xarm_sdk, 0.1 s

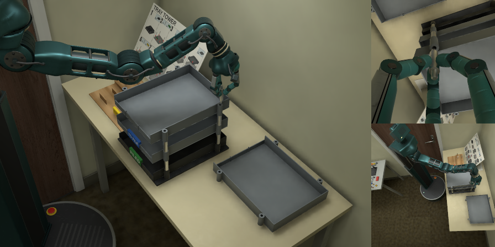R 690 149 309, -1 0 -100, -99 12 1, 9, tips 0 -11 152, 12 7 152, -12 7 152. Base. Camera 695 -1142 1363, -7 73 -68, 100 10 0
arm.set_servo_cartesian([690.4, 148.8, 309.4, 179.5, 0.1, -97.0])
arm.set_gripper_position(53)
arm.move_thumb(0.0, -11.1, 151.6)
arm.move_index(11.8, 6.8, 151.7)
arm.move_middle(-12.2, 7.0, 151.6)
base.move(0.0, 0.0, 0.0)

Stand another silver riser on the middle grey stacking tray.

arm.set_servo_cartesian([689.3, 149.3, 304.9, 178.9, 0.0, -98.0])
arm.set_gripper_position(0)
arm.move_thumb(0.0, -1.0, 146.5)
arm.move_index(-4.2, -1.2, 141.8)
arm.move_middle(3.0, -1.5, 142.4)
base.move(-0.1, 0.0, 0.0)
